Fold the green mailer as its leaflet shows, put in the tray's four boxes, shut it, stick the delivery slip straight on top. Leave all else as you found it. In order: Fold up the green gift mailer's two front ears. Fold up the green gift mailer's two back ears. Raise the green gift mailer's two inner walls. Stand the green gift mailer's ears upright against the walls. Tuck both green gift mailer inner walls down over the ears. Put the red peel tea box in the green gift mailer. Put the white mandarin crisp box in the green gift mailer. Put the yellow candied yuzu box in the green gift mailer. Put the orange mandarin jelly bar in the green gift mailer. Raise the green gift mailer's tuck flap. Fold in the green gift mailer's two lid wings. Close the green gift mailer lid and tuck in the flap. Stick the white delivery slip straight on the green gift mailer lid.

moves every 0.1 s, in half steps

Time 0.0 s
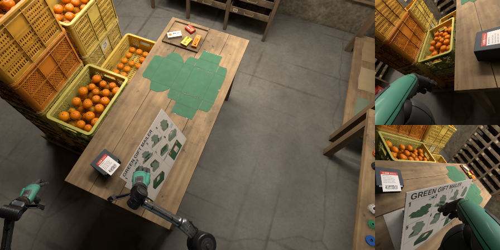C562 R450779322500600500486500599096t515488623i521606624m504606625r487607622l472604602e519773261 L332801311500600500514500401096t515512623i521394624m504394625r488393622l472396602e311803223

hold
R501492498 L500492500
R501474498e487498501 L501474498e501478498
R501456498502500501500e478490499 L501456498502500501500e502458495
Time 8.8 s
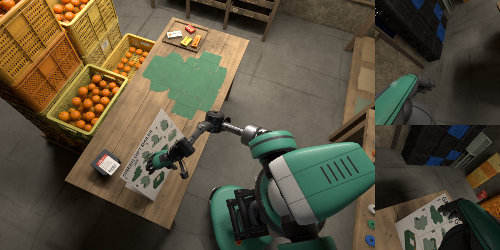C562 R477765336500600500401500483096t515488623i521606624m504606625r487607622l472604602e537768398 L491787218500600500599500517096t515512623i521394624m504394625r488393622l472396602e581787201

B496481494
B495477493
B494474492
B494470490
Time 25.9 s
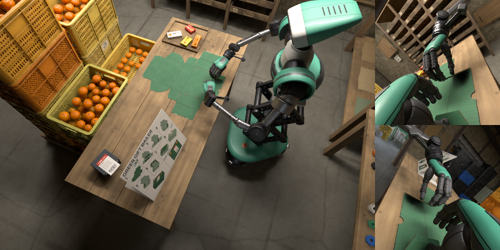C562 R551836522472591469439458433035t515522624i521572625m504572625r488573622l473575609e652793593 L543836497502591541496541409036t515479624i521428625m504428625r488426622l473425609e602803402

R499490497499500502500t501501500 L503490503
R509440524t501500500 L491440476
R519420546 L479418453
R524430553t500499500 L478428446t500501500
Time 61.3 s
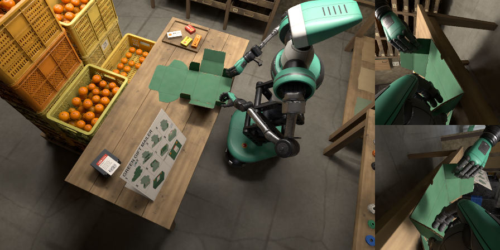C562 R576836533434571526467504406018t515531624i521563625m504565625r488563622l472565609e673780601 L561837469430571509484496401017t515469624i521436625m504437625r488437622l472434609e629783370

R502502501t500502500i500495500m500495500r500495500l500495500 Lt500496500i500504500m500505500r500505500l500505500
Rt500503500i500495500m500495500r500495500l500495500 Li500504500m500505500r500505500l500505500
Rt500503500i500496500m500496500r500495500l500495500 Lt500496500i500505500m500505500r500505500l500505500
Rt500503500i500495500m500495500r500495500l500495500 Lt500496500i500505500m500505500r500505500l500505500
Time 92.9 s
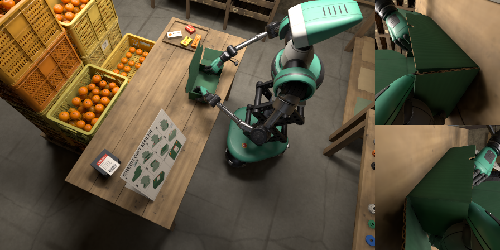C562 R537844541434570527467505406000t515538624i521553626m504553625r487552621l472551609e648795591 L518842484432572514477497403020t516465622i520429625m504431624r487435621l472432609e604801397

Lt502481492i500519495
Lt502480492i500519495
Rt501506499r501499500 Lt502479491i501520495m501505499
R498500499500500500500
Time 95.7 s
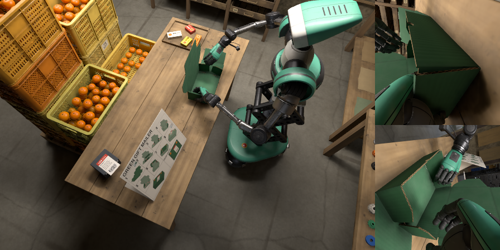C562 R539820548446583515470497405034t515522624i521571625m504571625r488572622l472573610e645781601 L518842483432572514477497403015t516465622i520434625m504435624r488436621l472435609e604801396

R517444593479490493500t500499500 L496510494
R517458602479490493500t500498500i500502500m500503500r500502500l500502500
R522480607479490493500l500502500 Lt502475489i500517494m500505498r500502500
R526500608478490495500t500498500i500502500m500502500r500502500l500502500 Lt502473488i500519494m500507498l500502500
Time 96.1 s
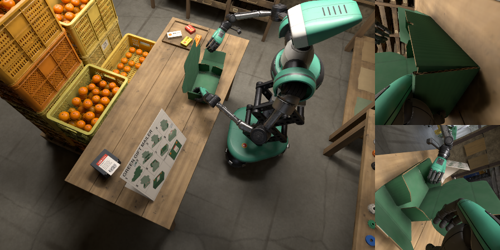C562 R543810567450586497477484404039t515520624i521573625m504574625r488574622l472576610e652772607 L518842483431572513478497403012t516464622i520436625m504436624r488437621l472437609e604801396

R527518605478490495500
R524536592479490497500
R516564562478488501500 Lr500503499l500501500
R508588530479488504500
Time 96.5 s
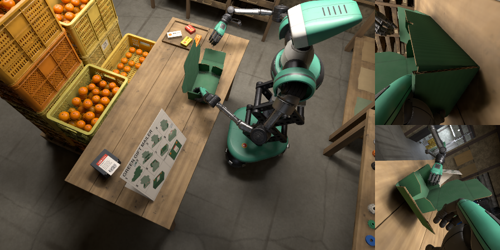C562 R549817585451584479485468406041t515519624i521575625m504575625r488576622l472577610e654776605 L518842483431572513478497403010t516463622i521438625m504438624r488438621l472439609e604801396

R499588497480490504500
R492570474485494504500
R486550454490496502500
R483534442493496501500
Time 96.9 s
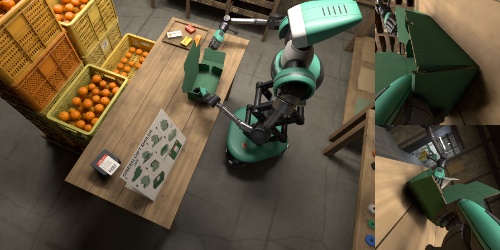C562 R547832580449579466492457410041t515519624i521575625m504575625r488576622l472577610e649786598 L518842483431572513478496403009t516463622i521438625m504438624r488439621l472439609e604801396

R481508441493496501500
R481486445492496503500e489506491
R483468446489496504500e491502496
R481458445489496504500
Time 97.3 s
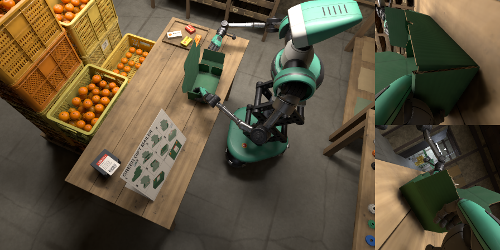C562 R543830568449576460495451413041t515519624i521575625m504575625r488576622l472577610e646789596 L518842483431572513478496403008t516462622i521439625m504438624r488439621l472439609e604801396

R481462441490494502500
R480468438492496503500
R479480435495498502500
R479490431m500501501
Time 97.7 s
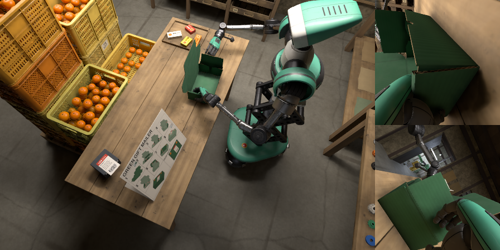C562 R539824555449573454499446416041t515519624i521575625m504574625r488576622l472577610e643791593 L518842483431572513478496403008t516462622i521439625m504438624r488439621l472439609e604801396

R479502431505504498500e486506492
R482516437515508496500t500501500i499500500m500500501r500499500e492498499
R490524454525512498500m500499499
R497528468531516499500i500503501r500498500l500498500
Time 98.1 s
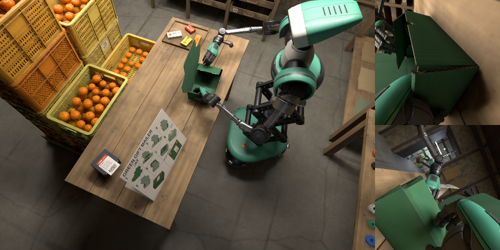C562 R536825543448578464494455411039t515519624i520571625m504575626r488575622l472577610e642791593 L518842483431572513478496403008t516462622i521439625m504439624r488439621l472439609e604801397

R502530481534516498500t500505499i501500500m500498499
R503528488535516500500t501510499i501495500m500497500r500497500l500497500
R502526495531516503500t500506499i501495500m500498500r500494500l500494500
R501530498531516503500
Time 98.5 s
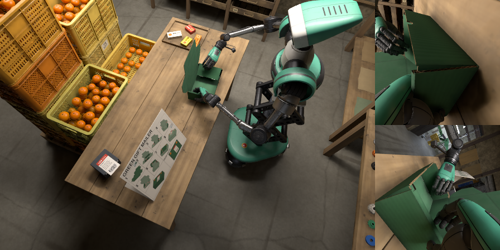C562 R536831540446583490482477404030t516527623i520571625m504572625r488571622l472573610e643787596 L517842483431572512478496402006t516461621i521440625m504439624r488439621l472439609e604801397

R499528502528514506500 Lt503474488i499516495m500507498r500502500l500503500
R499526502525512509500t500502500i500496500m500497500r500497500l500497500
R501526503522512510500
R500526504520512509500t500503500r500497500l500498500 Lt503474487i499515494r500503500l501503499
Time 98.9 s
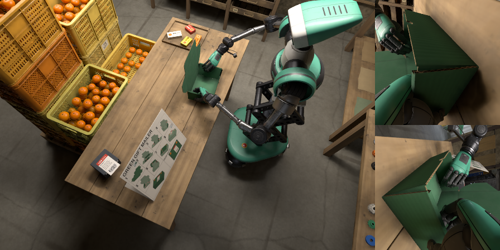C562 R536836541441580510474493404027t516528623i521570625m504570625r488567622l472568610e644787596 L518842483431572512478496402004t515460622i520442625m504440624r488439621l472441610e604801397

R499526506517512510500t500504500i500494499m500498500r500497500l500497500
R499524506517510512500t500505499i500494499m500497500
R499522506514508508500t500506499i500493499m500497500r500498500l500497500 Lr500504499
R497522507509504504500t500506498i500493498m500496499r500498500l500498500
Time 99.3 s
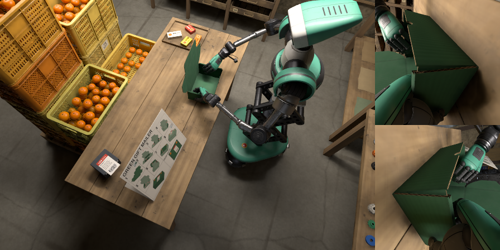C562 R536840542437574523467501406019t516533623i521566625m504567625r488564622l472565610e646792593 L518842483432572512478496403004t515461622i519442625m504441624r487440621l472441609e604801397

R496524509505504502500t501507498i500493498r500497500l500498500
R496524509505504502500t501507498i500492498m500497499l500498500
R498518510t501507498i500491498r500498499
R498512510t502509498r500497499
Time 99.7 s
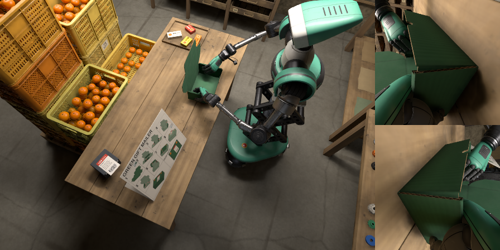C562 R535842542435571526465503406016t515534622i521566625m504565624r488562622l472563610e647794592 L518842483432572512478496403004t515461622i519442625m504441624r487440622l472441609e604801397

R497506512t502510497i500490498m500497500
R498504510t502511497r500498499
R498504510t502512496i500489497r500497499
Rt502514496i500487497m500495499
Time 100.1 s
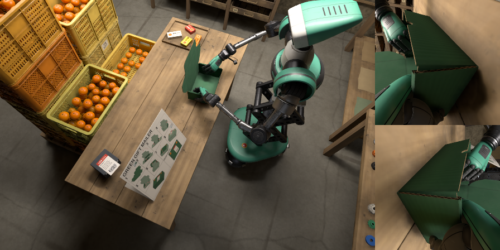C562 R535841542435571527465503406015t515536622i521566625m504565625r487562621l472563610e647793592 L518842483432572512478496403004t515461622i519442625m504441624r487440622l472441609e604801397

Rt502514495l500499500
Rt502515494i499486496m501494498l500498500
Rt502517493i499486496m501494498r501497499l500498500
Rt502517493r501497499
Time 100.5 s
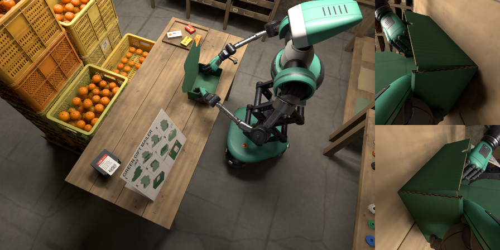C562 R535841543435572527465504406009t516538622i520562624m504562624r487561621l472561610e647793592 L518842483432572512478496403004t515461622i519442625m504441624r487440622l472441609e604801397

R498504505t502518493r501497499l500499500
Rt502519492i500488496m500495498r500497499l500499500
Rt503520492i500488496m500495499r500497499l500498500
Rt503521491i500488496
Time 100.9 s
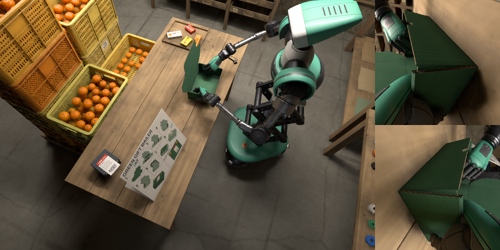C562 R535841543436572528464504407005t516539622i521558624m504560624r488560621l472560610e647793592 L518842483432572512478496403004t515461622i519442625m504441624r487441622l472441609e604801397

Rt503522491i499488496m500495499r500497499 Lt503477490i501513495m501504498
R496504505497498497500t502517494i499490497m500496499l500498500 L495508498502502496500t502484494i501509497m501502499l501501500
R494502504494496495500t502512496i499493498m500497499r500498499l501498499 L492508499502506490500t502488496i501507498m500501500r501502499
R493502506491494491500t501509496i500494498m500498499r500498500 L489508500503508488500t501491497i500505498
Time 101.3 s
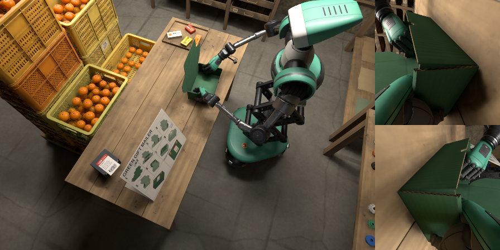C562 R535841543437573526466503406005t515539623i521558625m504559624r488560621l472559610e646792593 L517842483434574514476497403005t515461622i521442625m504440624r487441621l472441609e602800397

R493502506491494491500t501507497i500495498r500499500 L489506500502508490500t501493497m499500500r500501500
Rt501506498i500496499m500499500l500499500 L492508499t500494498i499504499
Rt501505498i500497499l500501500 L495508498500502496500t500495499i500503499
Rt501504499i500498499m500500501 Lt500496499i500503499m501500500
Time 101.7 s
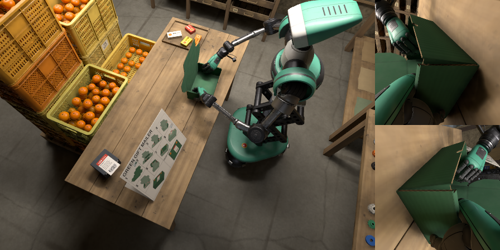C562 R534841544439576521468501405006t515538622i521559625m504560625r487559621l473559609e644790594 L516842484438576517472499404006t515462622i521442625m503440624r487441622l473441609e600799398

Rt501505499i500497499m500499500 Lt501495499
Rt501508498i500495499m500498499 L496506498t502491497i500505499m500502500
R497502497t503518493i499490497m500495498r500498499l500499500 L497506501t503481492i499510497m500504499r501502499
Rt504528487i499484494m500492497r501496499 L499504502t504471485i499515494m500507497r501504499
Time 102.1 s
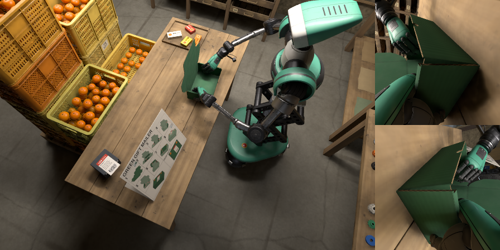C562 R534841544439576521468501405005t515539623i521558625m504559625r487559621l473559609e644790594 L516842484438577517472499404005t515462622i520443625m504441624r488441621l473442609e600800398

R497502501t504528486 L497504497
R499502506t505529486l500499500 L497504492t504471485r500503499
R500502504i499485494 L496504494l500502500
R499504502i499484493m501492496r500496499l500498500 L499504497t504472486i500516494m500507498r500504499
